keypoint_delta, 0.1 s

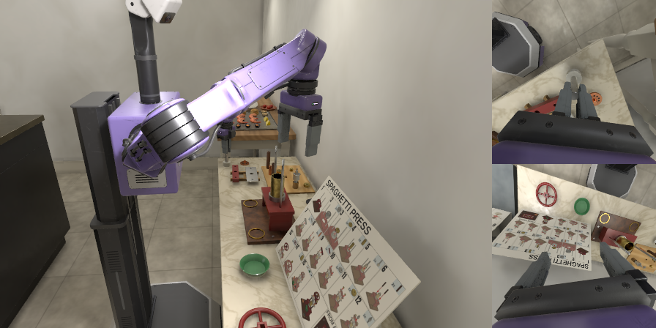R 126 261 700, 0 100 0, -51 0 86, 94. L -92 587 1462, 0 100 0, 57 0 82, 15. Base. Camera 673, 1 41 91, 100 -1 0

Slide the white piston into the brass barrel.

R500500500 L500488499492499488509499512
